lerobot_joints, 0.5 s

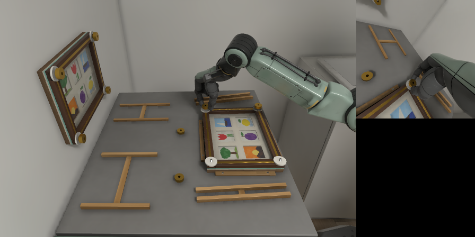R joints -25 26 90 -23 -84 34, 694 213 835, 2 -1 -100, 97 -23 2, 7, tips 14 37 148, 27 73 150, 8 54 84, -14 50 75. Torso joints 583. Base. Camera 186 765 1306, 63 -52 -58, -66 -75 -4
{"j1.pos": -24.9, "j2.pos": 25.7, "j3.pos": 90.0, "j4.pos": -22.9, "j5.pos": -84.4, "j6.pos": 34.0, "grip.pos": 6, "thumb_x.pos": 14.1, "thumb_y.pos": 36.6, "thumb_z.pos": 148.2, "index_x.pos": 26.8, "index_y.pos": 72.5, "index_z.pos": 150.3, "middle_x.pos": 8.3, "middle_y.pos": 53.8, "middle_z.pos": 84.0, "ring_x.pos": -13.5, "ring_y.pos": 49.6, "ring_z.pos": 75.0, "t1.pos": 582.7, "forward.pos": 0.0, "left.pos": 0.0, "turn_left.pos": 0.0}

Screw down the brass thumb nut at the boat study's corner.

{"j1.pos": -24.9, "j2.pos": 25.7, "j3.pos": 90.1, "j4.pos": -22.9, "j5.pos": -84.5, "j6.pos": 34.0, "grip.pos": 13, "thumb_x.pos": 21.7, "thumb_y.pos": 30.9, "thumb_z.pos": 148.4, "index_x.pos": 20.6, "index_y.pos": 77.7, "index_z.pos": 149.9, "middle_x.pos": 8.3, "middle_y.pos": 53.8, "middle_z.pos": 83.6, "ring_x.pos": -13.5, "ring_y.pos": 50.0, "ring_z.pos": 74.7, "t1.pos": 582.7, "forward.pos": 0.0, "left.pos": 0.0, "turn_left.pos": 0.0}
